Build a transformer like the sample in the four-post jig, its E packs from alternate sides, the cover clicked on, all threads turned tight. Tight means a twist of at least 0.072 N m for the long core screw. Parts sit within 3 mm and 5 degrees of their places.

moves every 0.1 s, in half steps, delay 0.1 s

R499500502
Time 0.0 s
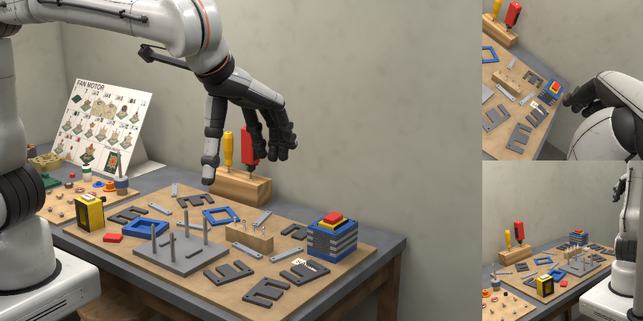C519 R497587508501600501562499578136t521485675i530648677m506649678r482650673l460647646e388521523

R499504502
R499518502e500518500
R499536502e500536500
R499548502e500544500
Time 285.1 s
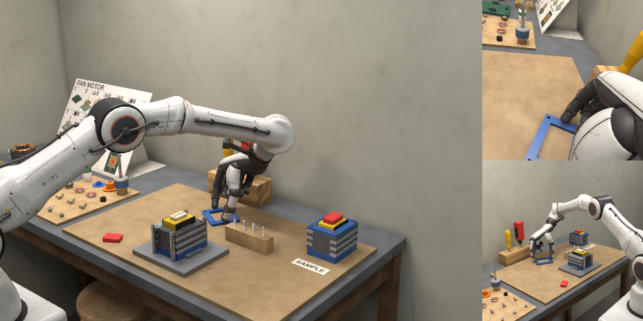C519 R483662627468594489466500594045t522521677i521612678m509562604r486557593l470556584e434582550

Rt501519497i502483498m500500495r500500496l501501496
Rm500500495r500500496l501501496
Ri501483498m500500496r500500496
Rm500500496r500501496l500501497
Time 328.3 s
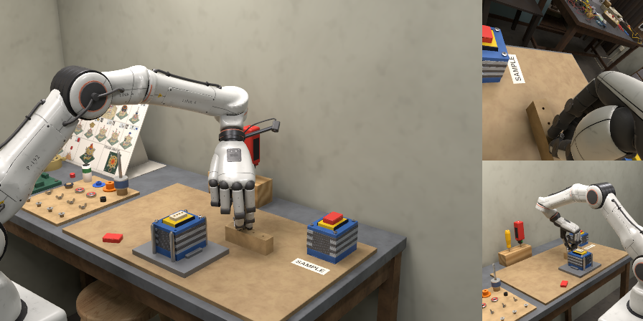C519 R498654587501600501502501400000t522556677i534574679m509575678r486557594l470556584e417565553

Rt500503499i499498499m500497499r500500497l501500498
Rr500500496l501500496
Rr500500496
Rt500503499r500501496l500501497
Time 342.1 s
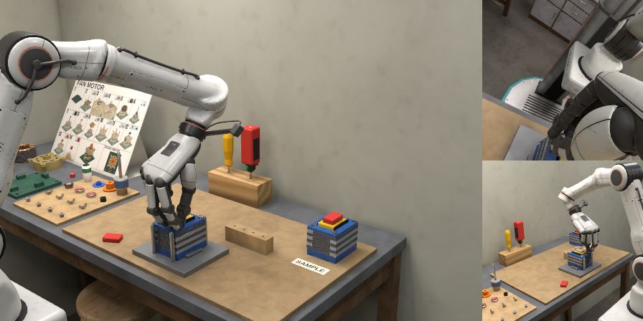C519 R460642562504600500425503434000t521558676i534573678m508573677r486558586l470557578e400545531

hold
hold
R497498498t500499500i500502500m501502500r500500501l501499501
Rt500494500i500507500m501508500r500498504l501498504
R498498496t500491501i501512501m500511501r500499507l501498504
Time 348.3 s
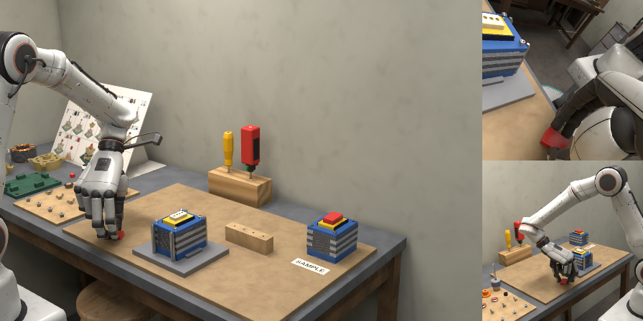C519 R418660593500600498486498401025t521543677i534589678m509588678r486560584l469557576e383545545

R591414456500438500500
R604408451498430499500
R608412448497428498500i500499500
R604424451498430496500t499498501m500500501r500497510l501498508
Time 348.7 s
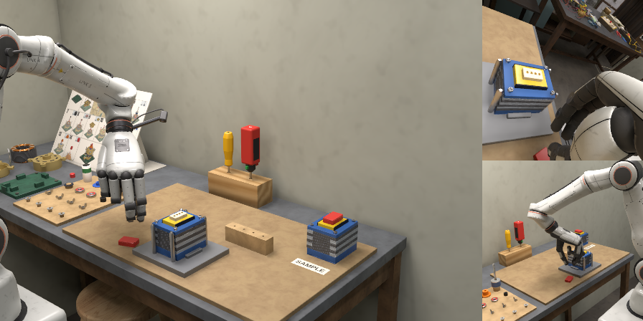C519 R438642584500600499533499405015t522550675i533587678m509585677r486560584l469557576e378539528

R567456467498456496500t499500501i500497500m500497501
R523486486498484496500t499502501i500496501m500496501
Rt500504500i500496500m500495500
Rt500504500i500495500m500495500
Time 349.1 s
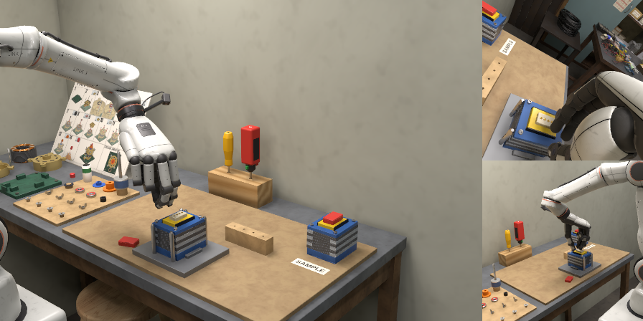C519 R449634579501600498557498418011t521550677i533583678m509581678r486557593l470555584e375537522

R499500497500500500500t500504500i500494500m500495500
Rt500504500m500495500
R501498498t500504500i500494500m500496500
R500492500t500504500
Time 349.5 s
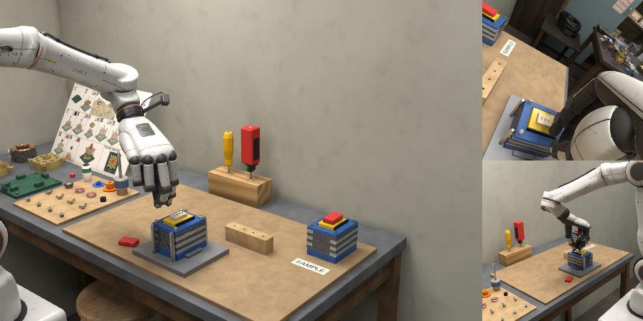C519 R449634579501600498557498418000t522555677i533578678m509576678r486557594l470555584e375537522

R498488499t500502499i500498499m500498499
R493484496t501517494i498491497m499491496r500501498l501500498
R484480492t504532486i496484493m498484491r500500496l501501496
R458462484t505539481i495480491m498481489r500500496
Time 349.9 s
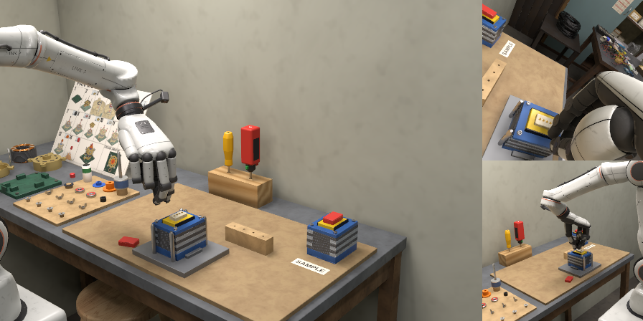C519 R449632579501600498557498418000t522559676i533573678m509572677r486557593l470555584e375537521

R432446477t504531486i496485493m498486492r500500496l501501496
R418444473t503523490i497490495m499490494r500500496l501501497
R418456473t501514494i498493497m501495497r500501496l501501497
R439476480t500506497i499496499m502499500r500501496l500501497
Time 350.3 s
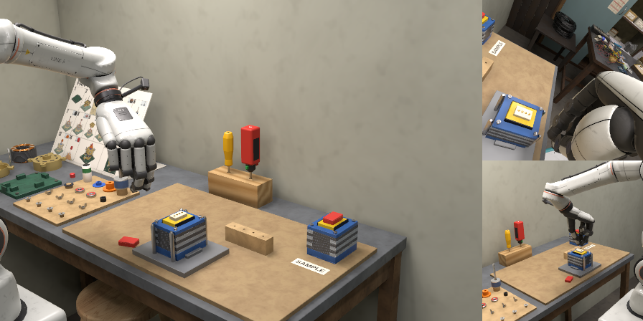C519 R434622574502600499557498418000t521563675i534573677m506569676r486557587l470557578e367536506

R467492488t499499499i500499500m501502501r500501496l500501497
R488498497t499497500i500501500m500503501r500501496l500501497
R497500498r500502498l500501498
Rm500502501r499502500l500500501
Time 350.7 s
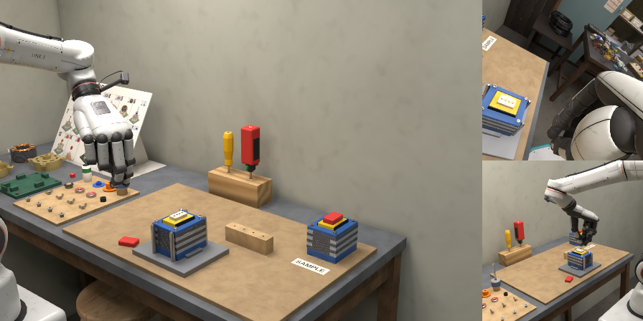C519 R427619572501600499557498418000t522559675i534574678m507572677r486558582l469558574e366536504

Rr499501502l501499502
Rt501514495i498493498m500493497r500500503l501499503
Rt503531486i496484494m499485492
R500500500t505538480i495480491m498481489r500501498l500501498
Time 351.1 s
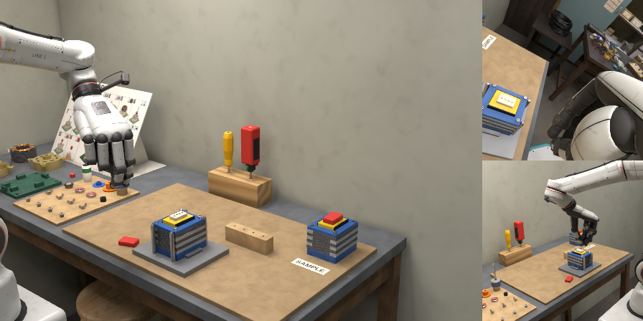C519 R427620572501600498557498418000t521561674i534572678m507572677r486559584l469558577e366536504

Rt503529486i495485493m500487492r500501496
Rt501519491i494491496m498491495l500501497
Rt499511494i494496498m496495497r499501496l500501497
Rt501503498i498498499m502500500l500501497
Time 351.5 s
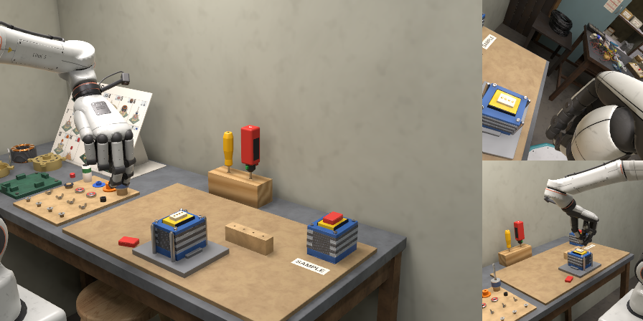C519 R427620572501600498557498418000t521567672i535571677m505569676r486560581l469559574e366536504

Rt500496501i500501500m502503502r500501497l500501497
R500502500500502500500t499491502i501502501m501505502r500502497l500501498
R501508503500506500500m500504502r500500501l501499502
R499524509500516500500t499491502i501503501m500505502l501498503
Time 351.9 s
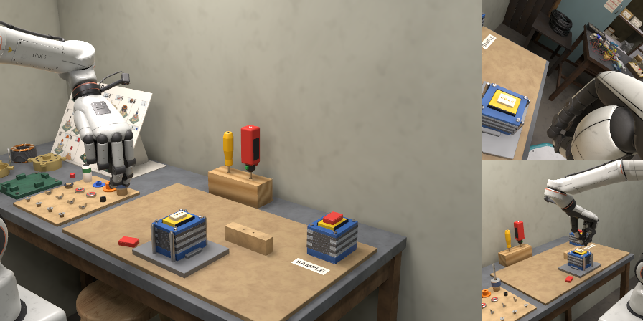C519 R427620572501600498556498417000t521561673i536575679m506573678r486562577l468561570e366536505

R499548521502532501500t500488502i500510501m501511502r500497508l502497504
R499570531502548501500t500481502i502518501m501520501r500497512l500498505
R498582537500560500500t500480501i500520500m501521499r500498508l501497510
R498588539500566500500i499514499m501513499
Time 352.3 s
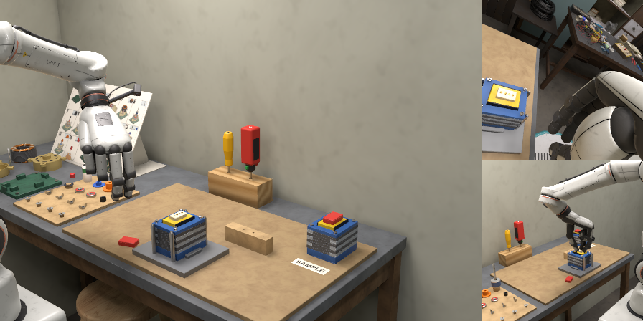C519 R427632577500600498531498405025t520543676i537589680m507590679r486558588l469557576e374537522

R498588539503566499500t501495500i497506499r500500503
R499584538503562499500m501500500l501500502
R499580535503558499500r500500503l501500502
R498562525504544501500r500500502
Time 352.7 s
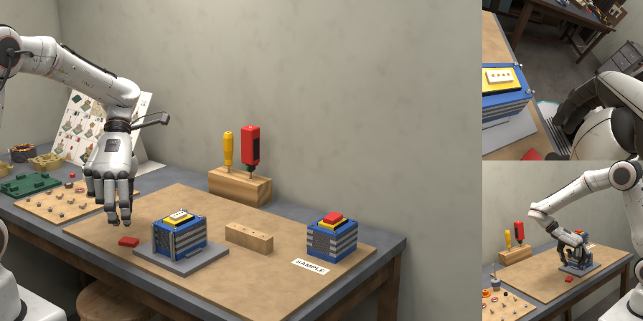C519 R426651586500600497483497402043t521535676i534598679m508598678r486558592l470555584e385544541

R498536513504524501500t500501501i500499500
R499512504504510501500
R500502500503504502500
hold
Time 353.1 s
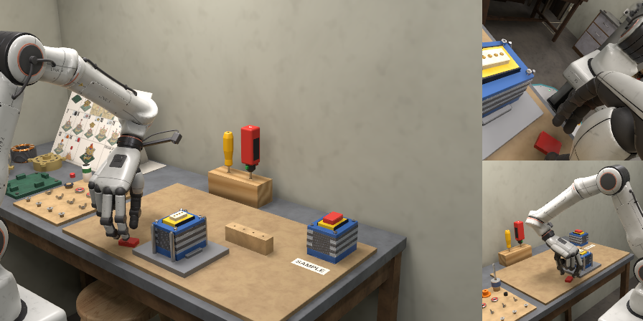C519 R426658589500600498466498406041t521535677i534597679m509598678r486558593l470555585e388546545

hold
hold
hold
R499518497
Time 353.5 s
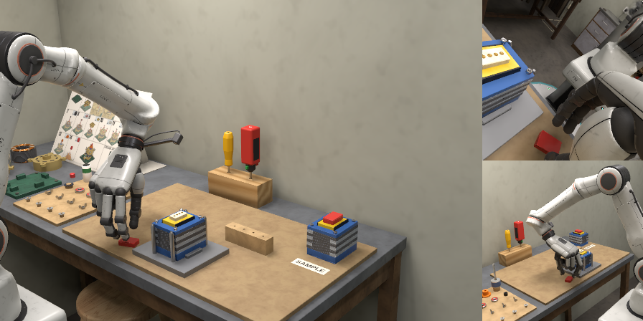C519 R426658589499600499466498406041t521535677i534597679m509598678r486558593l470555585e388546545

R499534497
R501532496
R499518497
R499506497501500498500
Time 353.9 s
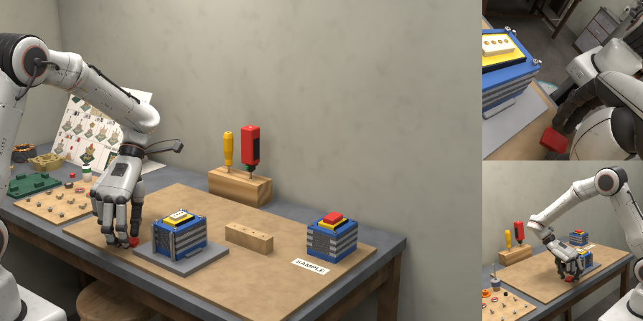C519 R426664589499600498466498406041t521535677i534597679m509598678r486558593l470555585e389547547

hold
hold
Rt500503500i500495500m500496500
Rt500505500i500493500m500494500
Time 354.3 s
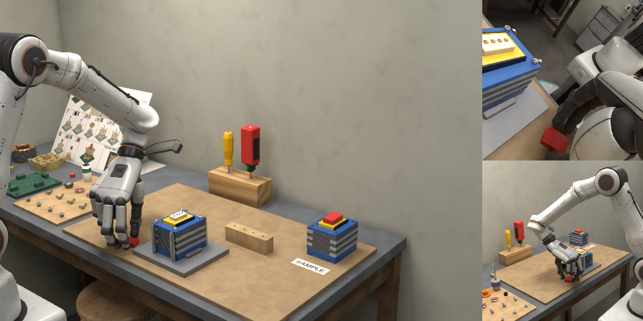C519 R426664589500600499466499406040t521536677i534597679m509598678r486558593l470555585e389547546

Ri500493500m500494500
Rt500506500i500493500m500494500
R499502497t500507499i500493499m500494499
Rt500507499i500493499m500494499
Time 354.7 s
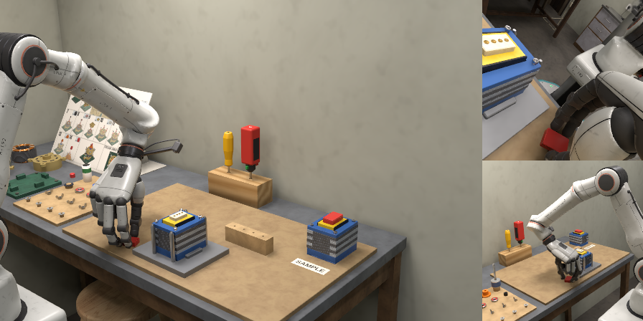C519 R426664589500600499466499406029t521538677i534587679m509590678r486558593l470555585e389547546

Rt500503500i500494500m500494500
Rt500505499i499499500m500499500l500500499
Rt501508498i499498499m500499499r500500496l500501497
Rl501500496
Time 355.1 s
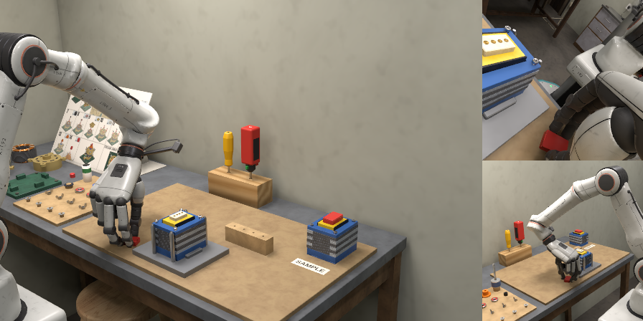C519 R426664589500600499466499406026t521539677i534585679m509587678r486558592l470555584e389547546

Rt501510498i499496499m500497499r500500496l501501496
Rr500500496l501501496
hold
Rr500501496l500501497
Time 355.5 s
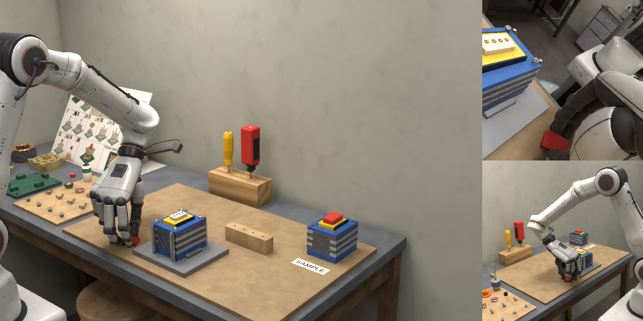C519 R426664589500600499466499406025t521539677i534584679m509587678r486558587l470556579e389547546

R499496497
R499490497
R501476498
R502466501
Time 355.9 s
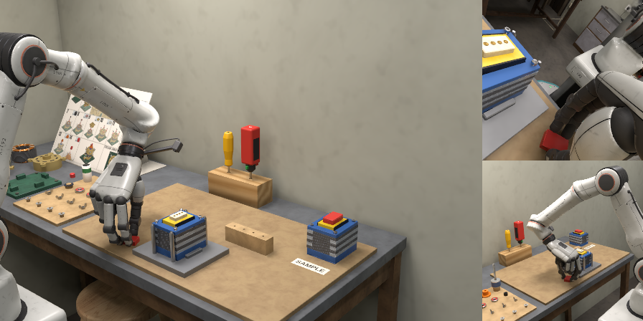C519 R426662589500600499466499406025t521540677i534585679m509587678r486558584l470557577e389547546

R502474501
hold
hold
hold
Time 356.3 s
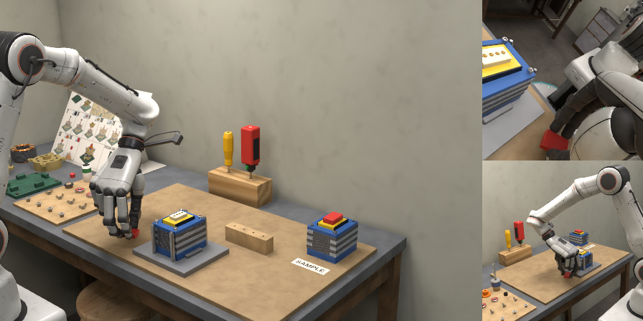C519 R426658589500600499466499406025t521540677i534585679m509587678r486558584l470557577e388546545

R505490496500496500500
R515476491500486500500
R534450481502466501500
R554426473503448499500
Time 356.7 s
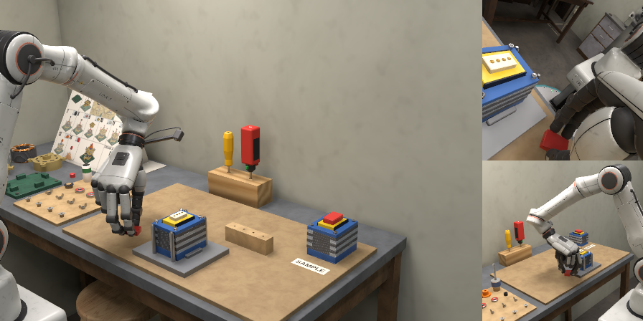C519 R429655588499600499473499404025t521540677i534585679m509587678r486558584l470557577e388545544

R570410467501434498500
R577408462501426498500
R578428460501424498500
R581450460499424497500
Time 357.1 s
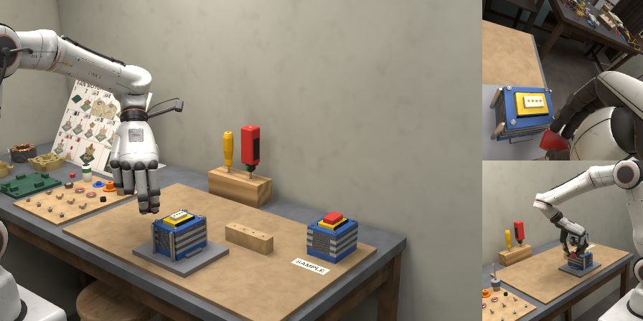C519 R446636580499600502530502405025t521540677i534585679m509587678r486558584l470557577e379538527

R576480464499428497500
R566502469501438498500
R542512480501460498500
R522510488501478496500
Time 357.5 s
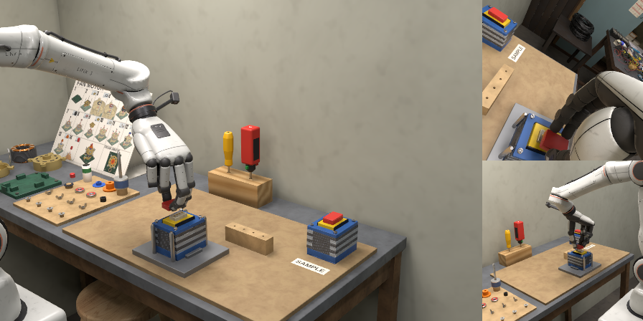C519 R459634575498600502566503425025t521540677i534585679m509587678r486558584l470557577e375537519

R508506495501490496500t500508498m500496498r499501499l500501499
hold
hold
R501506498503504502500
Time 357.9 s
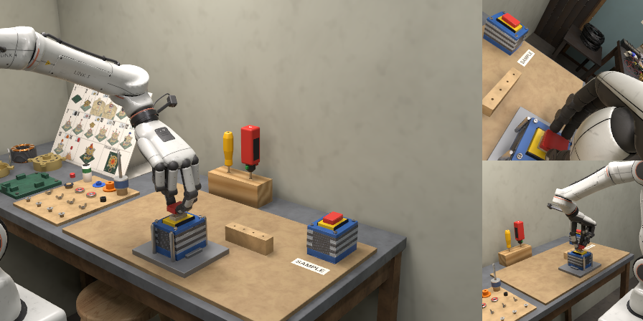C519 R460635574499600502571502430025t521540677i534585679m509586678r486559584l469558576e374536516

R502512497507506504500
R502512497
R499510497
R498510499
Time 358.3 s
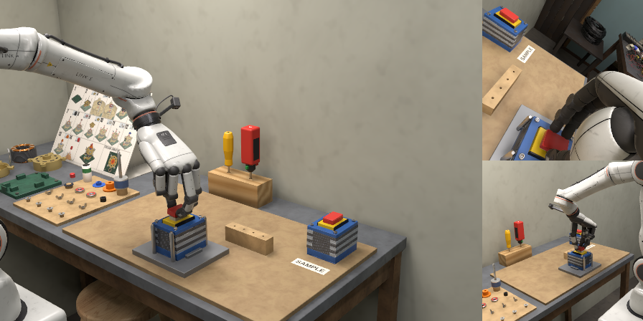C519 R461637574497600505569506428025t521540677i534585679m509586678r486559584l469558576e374536517

R500510500
R500506500
hold
R498500499
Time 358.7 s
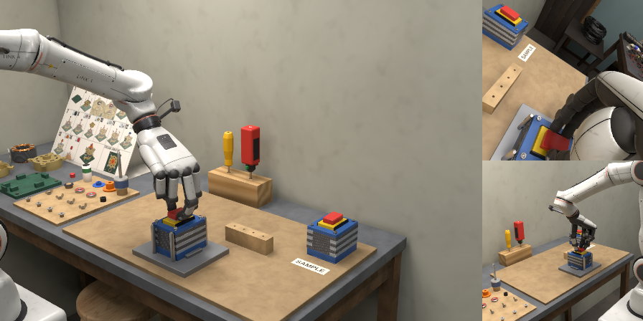C519 R461639574497600505569506428025t521540677i534585679m509587678r486559584l469558576e375536517

hold
Rt500506499i500497499m500497499
Rt500502500i500499500m500499500
Rt500499500i500501500m500501500
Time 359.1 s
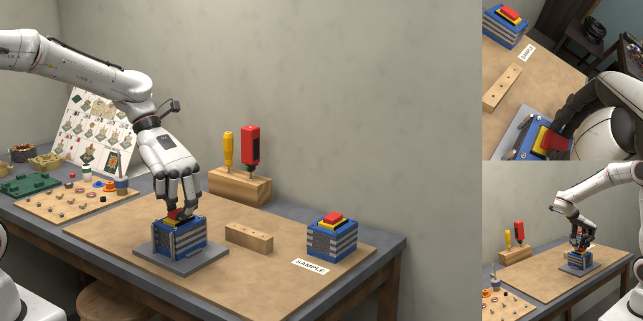C519 R461639574497600505569506428025t521540677i534585679m509587678r486559584l469558576e375536517

Rt500499500i500501500m500501500
Rt500498500i500502500m500502500
Rt500498500i500502500m500502500
Rt500499500
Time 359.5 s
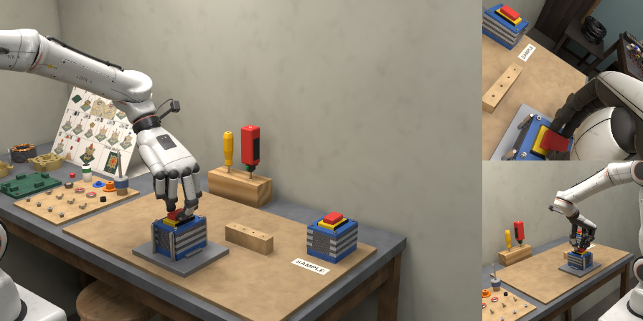C519 R460639574497600505569506428029t521538677i534587679m509589678r486559584l469558576e375536517

Rt500502500i500505500m500502500r500499503l501498503
R501496498t501504500r500497505l501497504
R501484498i500503500r500497505l501498504
R498472499t501505499i500494499m500496499r500500507l501499506
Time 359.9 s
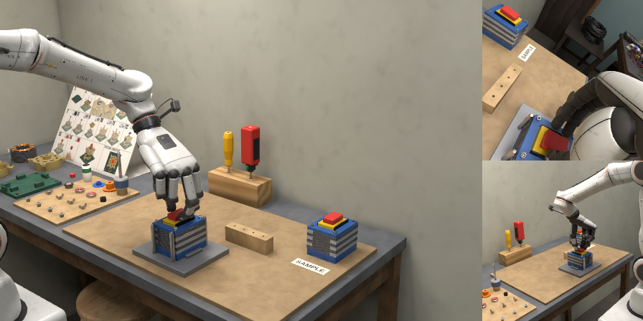C519 R461639574497600505569506428030t521540677i534592679m509591678r486557588l470556579e375536517

R491478506498500499500t500503499i500496499m500499499
R486496515495500497500t501513497i499492498m500494498r500501502l500500501
R482504520494500494500t500501500i500498500m500498500r500500501l500500501
R484504518496500495500t500501501m500498501
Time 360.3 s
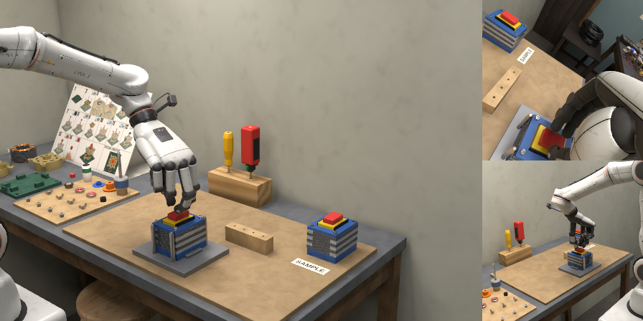C519 R458636576500600502569502428015t522549675i533584677m509586677r486557593l470555584e374536517

R489508510t501510497i499494498m499495498r500500499l501500499
R496512502t500499500i500501500m500499500r500500501l501500500
R498512499t500507498i499497499m500496499r500500499l500500499
R501508498t501517495i499492498m500492497r500501496l500501497
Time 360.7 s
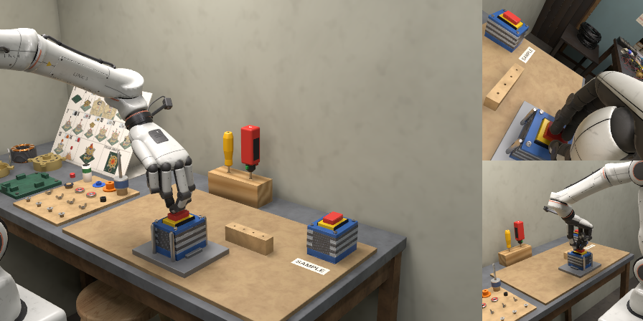C519 R457637578501600502569501428010t522551675i533581676m509583676r486557593l470555584e375537519

R501512498t503526490i498489496m499488495r500500496l501501496
R498514499t499489503i501506502m500506502r500500502l500500502
Ri502510503r500500503l500500503
Ri502511504r500500503
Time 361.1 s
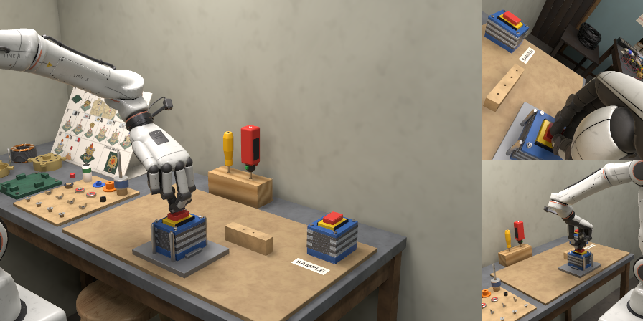C519 R457638578501600502569500428007t522553675i532580676m508582676r486557593l469556584e375537519

Ri502511504m501505503l501500501
Rt500499501i502511504r500500501
Ri502512503m500504502
R501508498i502512503m500504502
R502502497i503513503
